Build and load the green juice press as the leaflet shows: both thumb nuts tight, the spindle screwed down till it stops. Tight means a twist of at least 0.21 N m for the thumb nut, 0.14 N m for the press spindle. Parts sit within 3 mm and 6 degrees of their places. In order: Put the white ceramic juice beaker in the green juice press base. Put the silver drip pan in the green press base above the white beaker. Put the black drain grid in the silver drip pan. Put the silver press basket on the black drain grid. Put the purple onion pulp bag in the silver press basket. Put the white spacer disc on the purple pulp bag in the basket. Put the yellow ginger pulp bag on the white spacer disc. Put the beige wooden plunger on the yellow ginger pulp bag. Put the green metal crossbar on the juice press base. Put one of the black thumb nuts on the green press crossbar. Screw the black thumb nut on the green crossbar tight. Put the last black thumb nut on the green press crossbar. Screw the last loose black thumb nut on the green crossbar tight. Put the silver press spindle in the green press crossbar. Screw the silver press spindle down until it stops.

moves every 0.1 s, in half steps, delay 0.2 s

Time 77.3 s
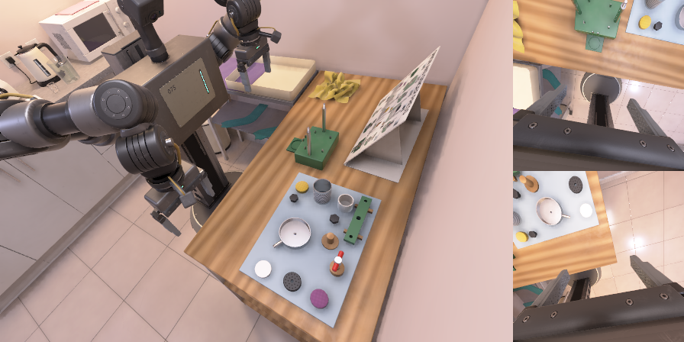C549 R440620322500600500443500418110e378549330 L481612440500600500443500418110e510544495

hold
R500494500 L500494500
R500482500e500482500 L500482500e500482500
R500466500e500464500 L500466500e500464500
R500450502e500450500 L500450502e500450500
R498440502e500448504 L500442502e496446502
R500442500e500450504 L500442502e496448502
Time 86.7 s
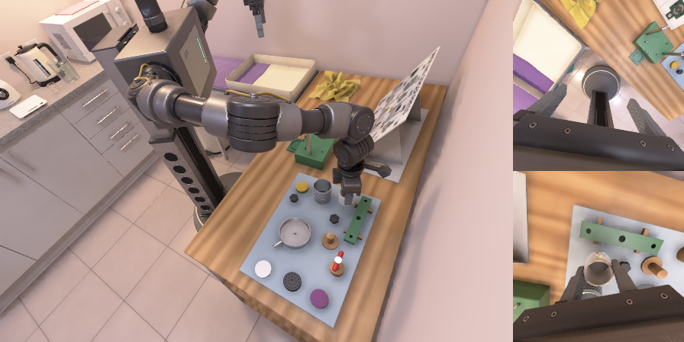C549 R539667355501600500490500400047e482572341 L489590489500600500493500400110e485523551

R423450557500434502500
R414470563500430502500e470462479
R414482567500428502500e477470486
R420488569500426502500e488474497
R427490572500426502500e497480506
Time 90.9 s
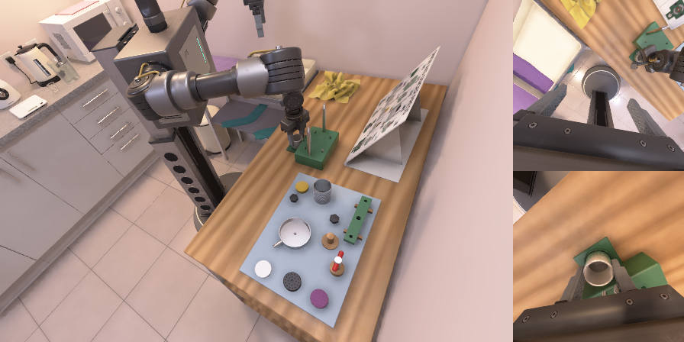C549 R508683434500600500579500561047e502577385 L489590489500600500493500400110e485522551

hold
hold
hold
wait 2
R500500500500500500514
R500500500500500500511
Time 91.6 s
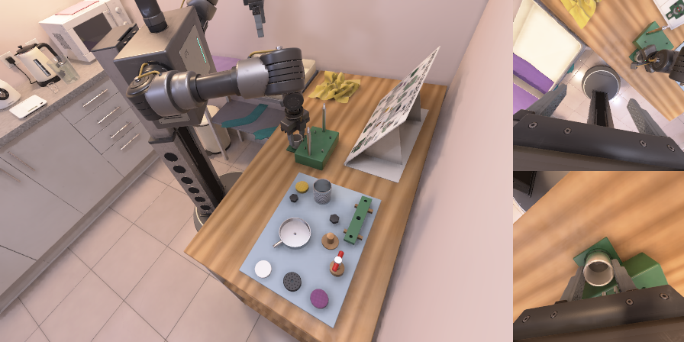C549 R508683434500600500579500561047e502577385 L489590489500600500493500400110e485522551

hold
hold
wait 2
R500478500
R500454500
R498424496
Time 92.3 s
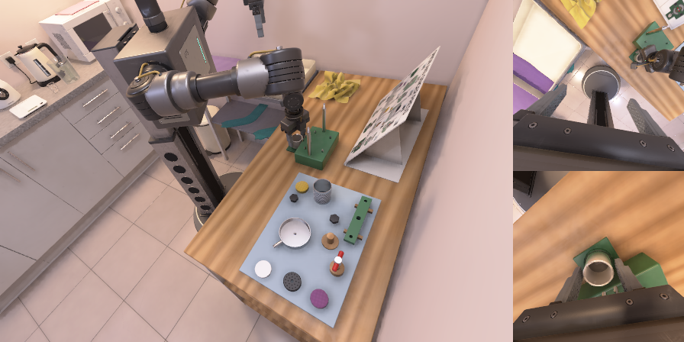C549 R508683434500600500579500561058e502577385 L489590489500600500493500400110e485522551

R495408488500502500505
R486414459500508502500
R476436426500514502511e469446423
R469470401500520502500e464468403
R465492391500522500506e461488396
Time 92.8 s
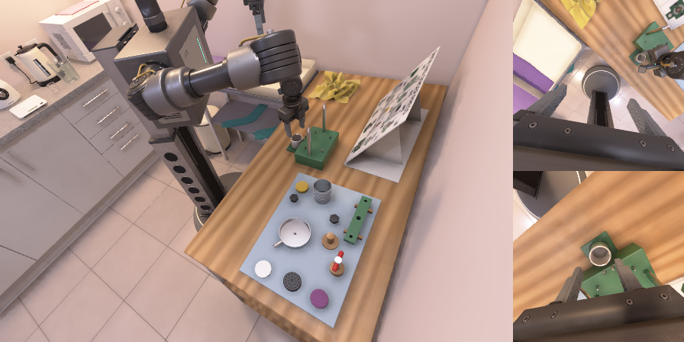C549 R507665429500600500581500559068e497563375 L489590489500600500493500400110e485523551

R465510391500522500500e459506396
R467516391500522500505e453512395
R472518389500522502500e447516399
R476518387500522502506e439520398
R482518388500522500500e431538396
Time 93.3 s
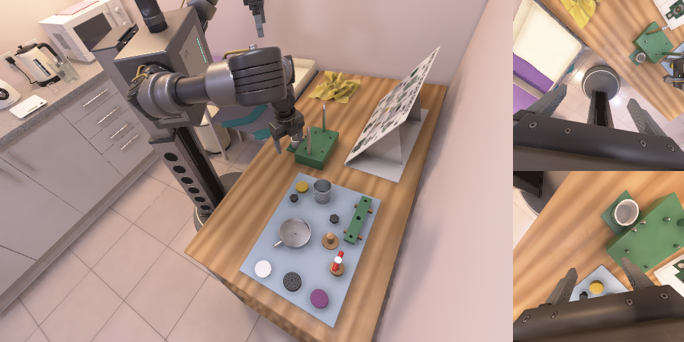C549 R499664403500600500590500543080e486563350 L489590489500600500493500400110e485522551

R486518386500522500506
R490518385500522500500
R494518387500520500506
R496518385498522500500
R498518387498522500505e423536439
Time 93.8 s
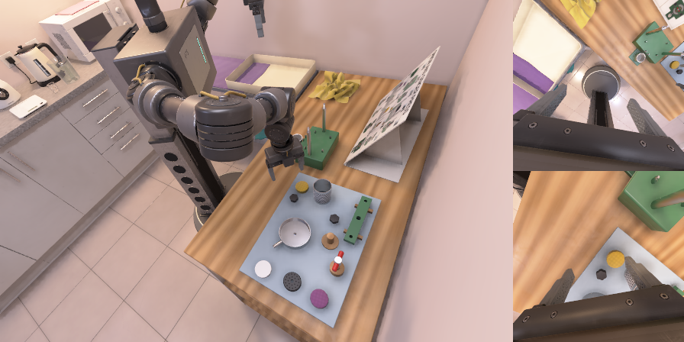C549 R495669375500600501597500525098e467571326 L489590489500600500493500400110e485522551

R502518386498522500500
R502518386500522500505
R505516394500520500500
R504514406498518500500
R506510430498514500500
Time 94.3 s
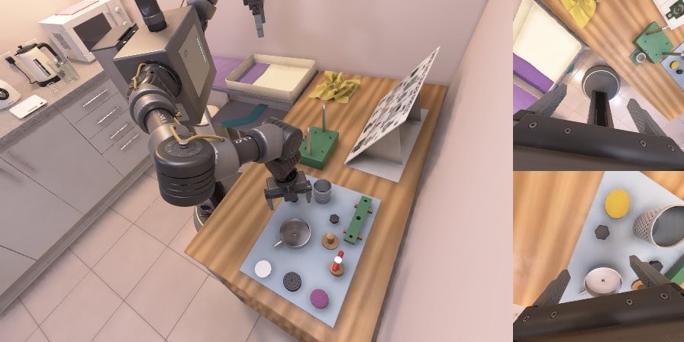C549 R495673347499600501600500507108e450578314 L489590489500600500493500400110e485522551

R504506454
R504504474500504498500
R501502486
R501500494498502500500
hold
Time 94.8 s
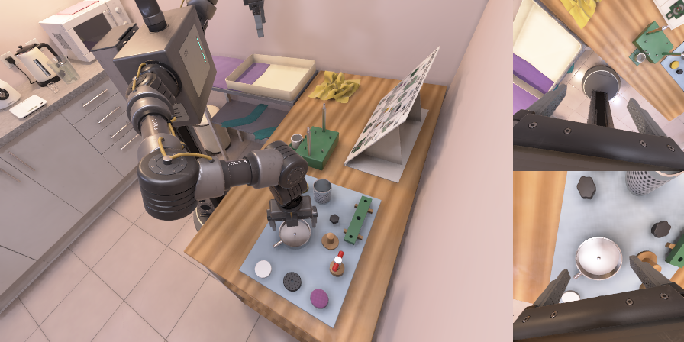C549 R496675333500600501600500499108e445579312 L489590489500600500493500400110e485522551

hold
R500500502
hold
hold
hold
